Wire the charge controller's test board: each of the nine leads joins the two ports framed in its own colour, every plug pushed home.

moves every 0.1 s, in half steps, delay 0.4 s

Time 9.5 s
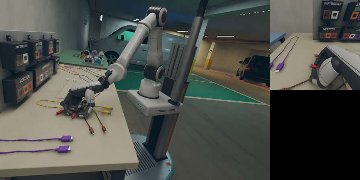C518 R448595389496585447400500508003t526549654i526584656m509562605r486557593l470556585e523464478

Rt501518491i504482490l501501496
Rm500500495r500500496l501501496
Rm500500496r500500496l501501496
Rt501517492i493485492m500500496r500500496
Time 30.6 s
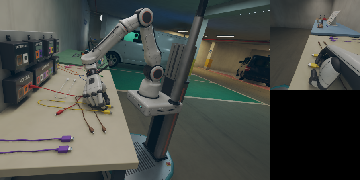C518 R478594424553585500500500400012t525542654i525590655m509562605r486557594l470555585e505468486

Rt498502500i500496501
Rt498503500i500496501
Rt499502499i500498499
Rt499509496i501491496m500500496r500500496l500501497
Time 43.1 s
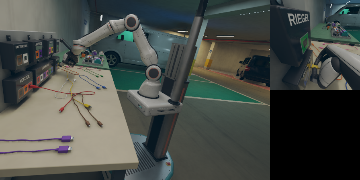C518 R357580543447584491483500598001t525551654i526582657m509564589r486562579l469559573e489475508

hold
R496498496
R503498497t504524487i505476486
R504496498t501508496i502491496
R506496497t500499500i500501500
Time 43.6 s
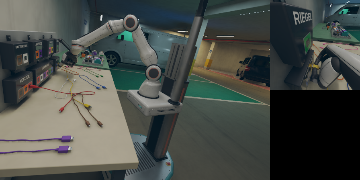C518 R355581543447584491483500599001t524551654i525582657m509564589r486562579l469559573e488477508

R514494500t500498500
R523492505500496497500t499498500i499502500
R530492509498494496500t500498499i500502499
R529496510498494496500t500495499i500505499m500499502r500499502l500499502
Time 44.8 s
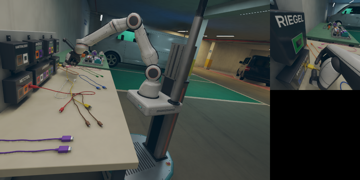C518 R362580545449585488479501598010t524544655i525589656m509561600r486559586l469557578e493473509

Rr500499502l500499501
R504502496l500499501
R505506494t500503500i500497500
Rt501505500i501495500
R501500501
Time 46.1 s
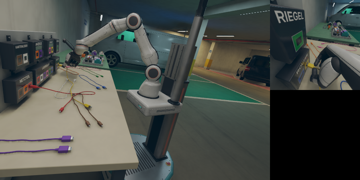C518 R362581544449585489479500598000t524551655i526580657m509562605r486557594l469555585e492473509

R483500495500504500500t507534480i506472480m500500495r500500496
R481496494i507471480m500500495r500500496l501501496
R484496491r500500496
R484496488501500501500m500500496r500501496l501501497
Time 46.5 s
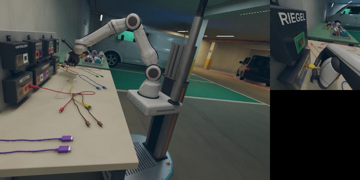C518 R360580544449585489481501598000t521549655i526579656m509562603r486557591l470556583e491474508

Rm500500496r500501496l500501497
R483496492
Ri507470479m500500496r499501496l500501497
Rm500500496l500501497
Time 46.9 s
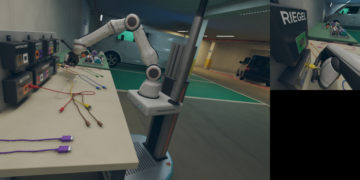C518 R360581544449585491483501599000t520550655i526580657m509562597r486557586l470557578e490475508

hold
Rm500501497r500502498l500501498
hold
hold
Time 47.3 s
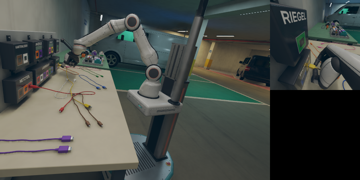C518 R360581544448585491483501599000t520550655i526580657m509562593r486558582l470558575e490475508

R484496493
R486494495
R483494495
R479494496
R481494496
R481494496
R481494496
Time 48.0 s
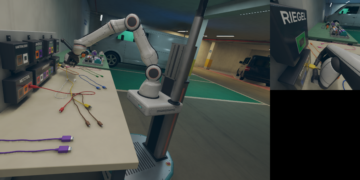C518 R359580544448585491483501599001t520550655i526580657m509563589r486560580l469560572e490475508

hold
hold
R483496492
hold
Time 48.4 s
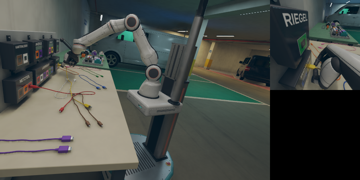C518 R358580545449585491483501599001t519550655i526580657m509563589r486560580l469560572e489475508

hold
hold
R493498496
R501498499t508526486i505477485m500501500
R504498498500500500500t503509496i502491496m500501500
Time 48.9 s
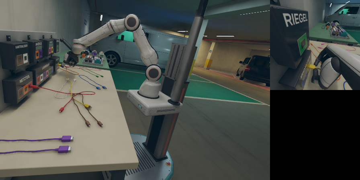C518 R358580545449585491483500599001t519550655i526580657m509563589r486560580l469560572e489475508

Rt500499500i500501500m500499500
Rt499498500m500499500
Rt499497500i499502500
Rt500497500i499502500
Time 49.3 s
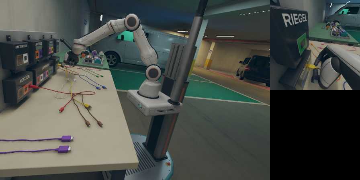C518 R359580544448585491483500598001t520550655i526580657m509564589r486560580l469560572e490475508

Rt501494500i499507499m500500503r500499502l500499502
Rt503496500i499508499m500499508r500498506l500500504
Rt504499500i499505499m500498510r500498505l500498505
Rt504501500i500501500m499499510r500498509l501497508
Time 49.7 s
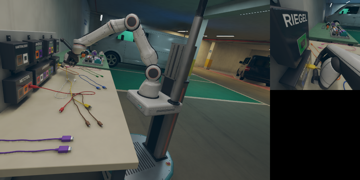C518 R359580544448585491483501599004t518547655i525583658m509563589r486560580l469560572e490475508

R503496500m499500508
R507482498m500500503r500500506l500500504
R514470497t501500500m500500503r500500503l500500502
R525462496m500501502r500500503l501500502
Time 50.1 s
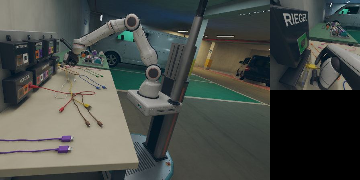C518 R359580544448585491483500599010t522544655i525589657m509561599r486558586l469557578e490475508

R540464499501498499500t501497500i500502500m500501503
R567466502504484498500l501499501
R593472503508466497500l500499501
R610476494511454497500
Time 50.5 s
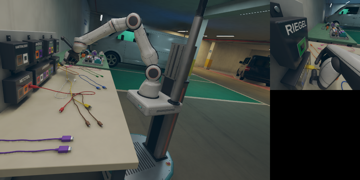C518 R361575544448585491483500599009t524544655i525589657m509561604r486557593l469556583e494472508

R614482481513448498500
R616488470506450500500
R613492464497454503500
R606496460496458504500
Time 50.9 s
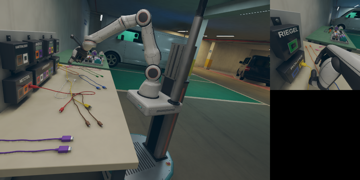C518 R377569544451586486466496594013t525542655i525591657m509562606r486557594l470555584e507465508

R603504454497458503500
R600510452501452501500
R595508452506446500500
R590506451510442498500
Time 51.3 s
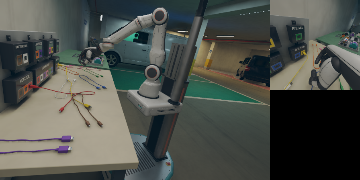C518 R404565535457586471433491573014t525542655i525591657m509562606r486557594l470555585e538458503

R588508451511442497500
R583510452508440494500
R576512454505440491500
R567516458503438491500
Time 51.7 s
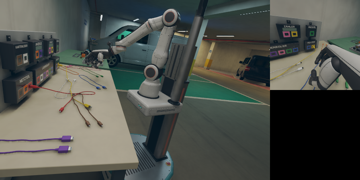C518 R426566523468587462410486542014t525542655i525591657m509562606r486557594l470555585e551459496

R558518461500438489500
R547522467497438486500
R540528472495440485500
R529534478491442483500
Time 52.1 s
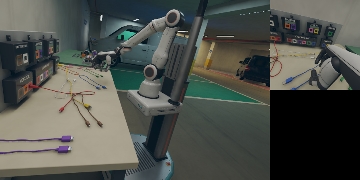C518 R444569513489590458401487499014t525542655i525591657m509562606r486557594l470555585e552460494

R518536484491446483500
R507532493491460486500
R501524496493476490500
R500514497496488493500
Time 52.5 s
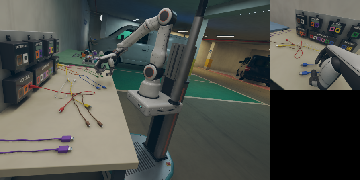C518 R455575506517589458410496456014t525542655i525591657m509562606r486557594l470555585e538458504

R499506499497494497500
hold
hold
hold
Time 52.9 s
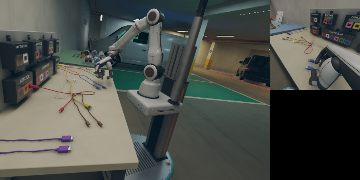C518 R457580505533585459422500438014t525542655i525591657m509562606r486557594l470555585e526460512

hold
hold
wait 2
R500500500
hold
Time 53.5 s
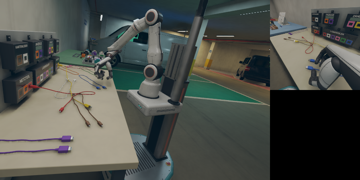C518 R457580505534585459423500437014t525542655i525591657m509562606r486557594l470555585e523461514

hold
R504526479
R507550460500502500500
R506550464
R505536480
R503522491
R503512497
R507504504
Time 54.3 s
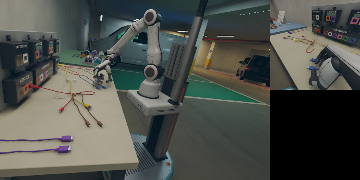C518 R457588499534584458422500437014t525542655i525591657m509562606r486557594l470555585e520462514

R512500508
R513498512
R512500511
R507506507
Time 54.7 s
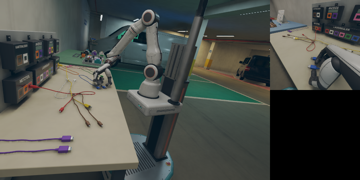C518 R458592498534584458422500437014t525542655i525591657m509562606r486557594l470555585e518462515

R502514504
R499518501
R500516500
Rt499500500
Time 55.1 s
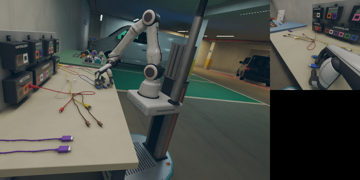C518 R460592500533585458422500437014t525542655i525591657m509562606r486557594l470555585e519462516

Rt499506501i500496501
hold
Rt498505500
Ri500496501
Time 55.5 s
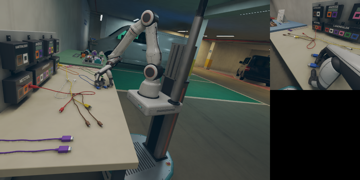C518 R460594501533585458422500437013t526542654i525590656m509562606r486557594l470555585e517463517

Rt498502500
Ri500496501
Rt498503501i500496501
Rt498499501i499501501
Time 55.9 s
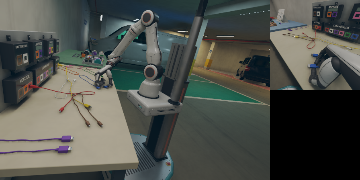C518 R460594501533585459422500437006t526547654i526586656m509562606r486557594l470555585e517463517

Rt499506498i501495498m500500498r500500498l501500498
Rt500513494i502488494m500499495r500500496l501501496
Rt500519491i503483491r500500496
Rt500518492m500500495r500500496l501501496
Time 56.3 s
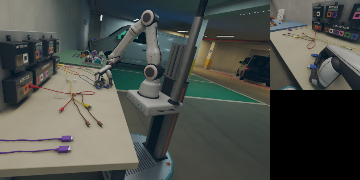C518 R460594501533585459422500437003t526548654i526583656m509562606r486557594l470555585e517463517

Ri503484492m500500495r500500496l501501496
Rr500500496
Rm500500496r500501496l500501497
Ri501483491m500500496r499501496l500501497
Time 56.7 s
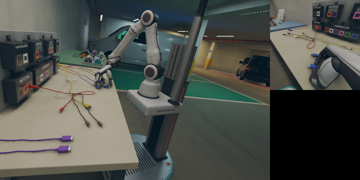C518 R460594501533585459422500437001t527549653i526582655m509561601r486557590l470556581e517463517

hold
R501500499m500500496r499501496l500501497
R500492500
R500478500m500501497l500501498
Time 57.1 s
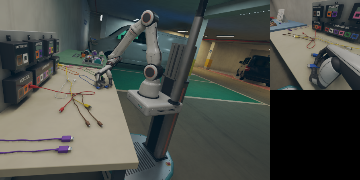C518 R460594501533585459422500437000t527550653i527582655m509562595r486558585l470558576e517463517

R500464500t500514494i502486494m500502498r500502498l500501498
R490450505504500507500t500509496i502490496m500501497r500502498
R473436511510500515500t500508496i502492496m500502498
R454436520512498519500t500508497r500502499
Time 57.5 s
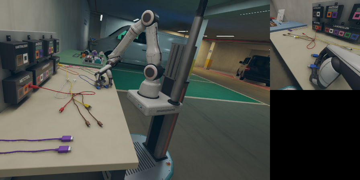C518 R460593501533585459422500437000t526550654i526582656m509562591r486558581l469559573e518463517

R433452530510496518500m500501500
R419470536508496515500t500510496i501490495
R414482539506496511500t501513494i502488494m500500501
R418488538503506508500t501515493i502487493
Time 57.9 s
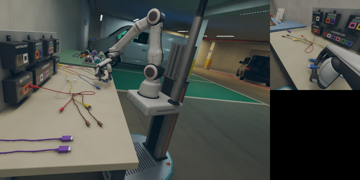C518 R456581503526589463422497437002t525550654i526582656m509564588r486560579l469560572e526460511

R425492533502520507500t501516492i503485492
R437496529500532506500t502518491i503483490
R447498527497542503500
R454498525496548502500t502519491i504482490
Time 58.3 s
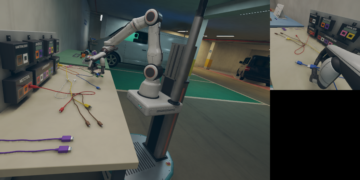C518 R437575512518593469424493435002t525550654i526582656m509564589r486561579l469560572e523461513

R457498523496550502500
R460498520496548502500
R462500517494546500500
R462502517494546500500
